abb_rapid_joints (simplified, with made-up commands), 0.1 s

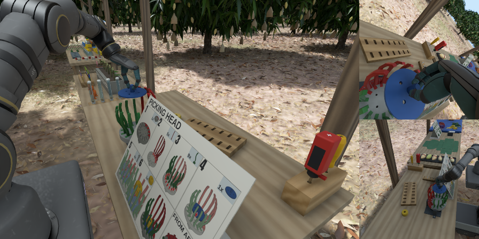R joints -56 52 13 48 -44 97 115, 392 404 265, 0 0 -100, 66 -75 0, 9, tips 12 29 104, 20 50 105, 5 50 105. Torso joints 590. Base. Camera 210 -277 479, 43 78 -46, 87 -49 0
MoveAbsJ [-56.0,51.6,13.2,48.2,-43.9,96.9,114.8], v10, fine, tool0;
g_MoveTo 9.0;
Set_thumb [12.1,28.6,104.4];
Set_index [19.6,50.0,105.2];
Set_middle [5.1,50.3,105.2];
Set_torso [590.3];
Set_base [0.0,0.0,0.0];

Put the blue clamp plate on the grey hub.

MoveAbsJ [-55.5,53.4,12.7,52.9,-43.7,91.4,118.6], v200, fine, tool0;
g_MoveTo 0.0;
Set_thumb [12.0,38.7,101.4];
Set_index [18.9,45.7,104.4];
Set_middle [4.8,44.6,102.6];
Set_base [0.0,0.2,0.0];
